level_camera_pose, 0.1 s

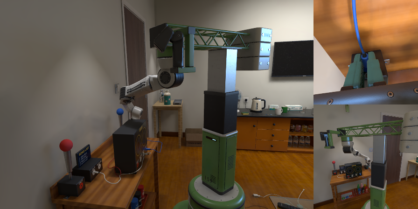R -247 567 1504, -35 93 6, -19 0 -98, 12. Base. Camera 1376, -1 20 98, 100 3 0
R438642626465593506481500402012 B500500500

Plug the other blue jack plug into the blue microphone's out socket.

R439642626465593507481500402000
